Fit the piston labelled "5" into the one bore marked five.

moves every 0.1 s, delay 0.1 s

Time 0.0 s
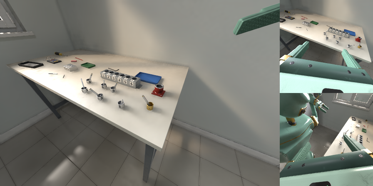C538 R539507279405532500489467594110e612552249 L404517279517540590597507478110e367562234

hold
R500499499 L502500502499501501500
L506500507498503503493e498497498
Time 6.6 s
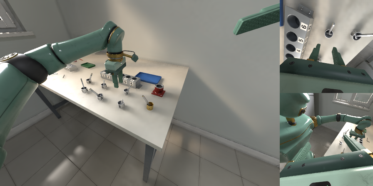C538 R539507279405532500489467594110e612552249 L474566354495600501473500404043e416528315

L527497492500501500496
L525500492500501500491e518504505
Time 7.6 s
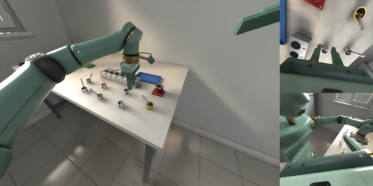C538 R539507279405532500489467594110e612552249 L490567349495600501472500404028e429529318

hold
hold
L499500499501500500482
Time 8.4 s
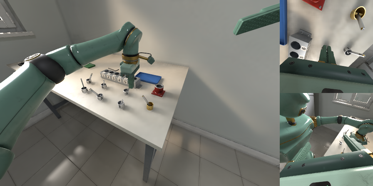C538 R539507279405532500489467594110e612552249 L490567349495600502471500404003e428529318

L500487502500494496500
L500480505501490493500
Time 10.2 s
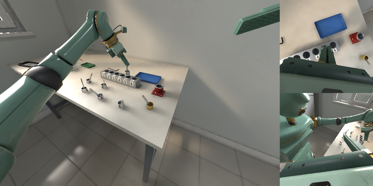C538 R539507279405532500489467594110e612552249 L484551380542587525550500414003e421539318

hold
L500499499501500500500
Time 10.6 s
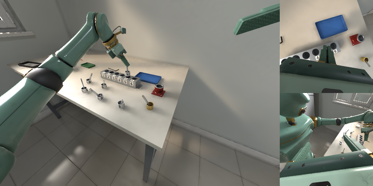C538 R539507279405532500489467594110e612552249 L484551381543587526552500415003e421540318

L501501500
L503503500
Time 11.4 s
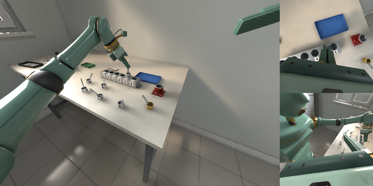C538 R539507279405532500489467594110e612552249 L485555381543586526552500415003e420542317

L500515500
L500513500
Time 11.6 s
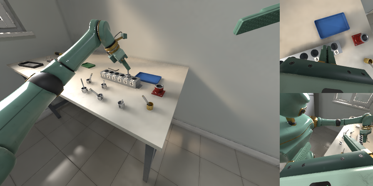C538 R539507279405532500489467594110e612552249 L484558381543587526552500415003e420544317

L499510500
L499506500
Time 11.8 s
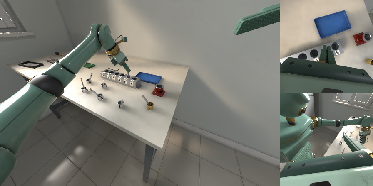C538 R539507279405532500489467594110e612552249 L485561381543587526552500415003e419546317

hold
L500500499
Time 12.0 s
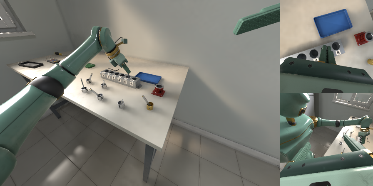C538 R539507279405532500489467594110e612552249 L484562381543587526552500415003e419547317

hold
hold
L500500500500500500527
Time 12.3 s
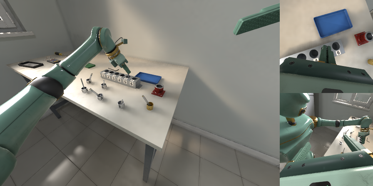C538 R539507279405532500489467594110e612552249 L484563381543586526552500415003e419547317

hold
hold
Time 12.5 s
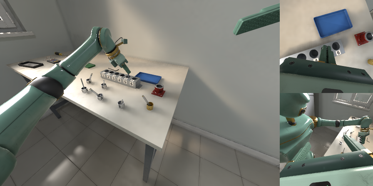C538 R539507279405532500489467594110e612552249 L484563381543586526552500415021e419547317

hold
L499498499500500500510
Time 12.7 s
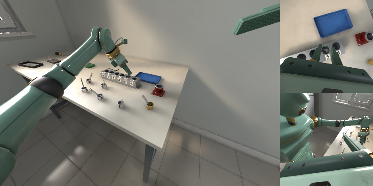C538 R539507279405532500489467594110e612552249 L484563381543586526552500415030e419547317

L498493498
L496487496500500500520
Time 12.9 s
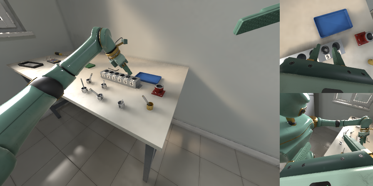C538 R539507279405532500489467594110e612552249 L484563381543586526552500415040e419547317

L493478494
L491471493
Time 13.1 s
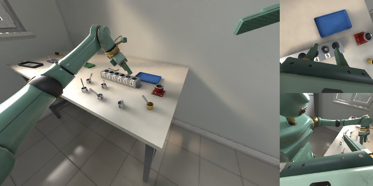C538 R539507279405532500489467594110e612552248 L484560380543586526552500415060e418546317

L490464493
L489460493
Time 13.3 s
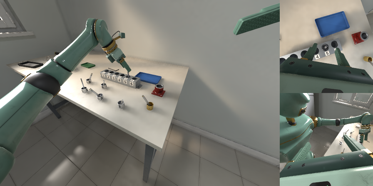C538 R539507279405532500489467594110e612552249 L482554379543586526552500415060e417542316

L489459493
L491461493
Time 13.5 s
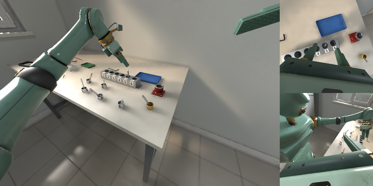C538 R539507279405532500489467594110e612552249 L480546378543586526552500415060e417537316

L493469495
L495478496
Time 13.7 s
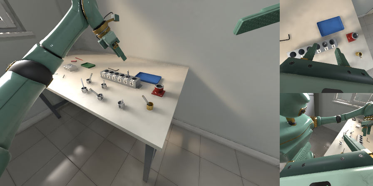C538 R539507279405532500489467594110e612552249 L477535376543586526552500415060e417529316

L497487497
L498491498
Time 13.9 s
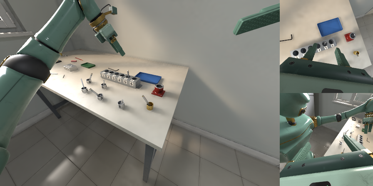C538 R539507279405532500489467594110e612552249 L476532376543586526552500415060e417528315

hold
hold
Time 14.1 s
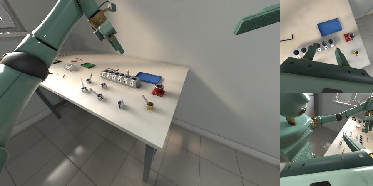C538 R539507279405532500489467594110e612552249 L476531375543586526552500415060e417527315

hold
hold
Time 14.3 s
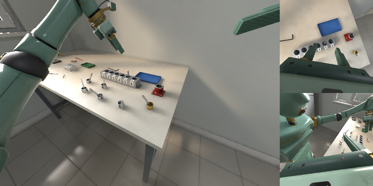C538 R539507279405532500489467594110e612552249 L476530375543586526552500415060e417527315

hold
hold
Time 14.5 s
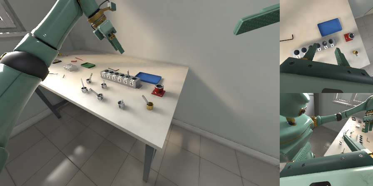C538 R539507279405532500489467594110e612552249 L476530375543586526552500415060e417527315

hold
hold
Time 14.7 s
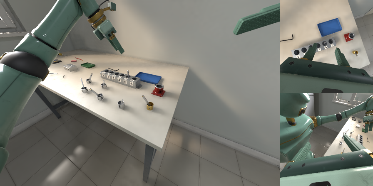C538 R539507279405532500489467594110e612552249 L476530375543586526552500415060e417527315

hold
hold
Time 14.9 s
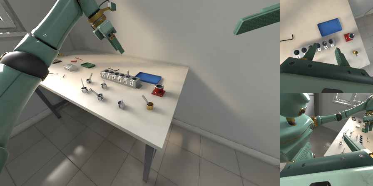C538 R539507279405532500489467594110e612552249 L476530375543586526552500415060e417527315

done
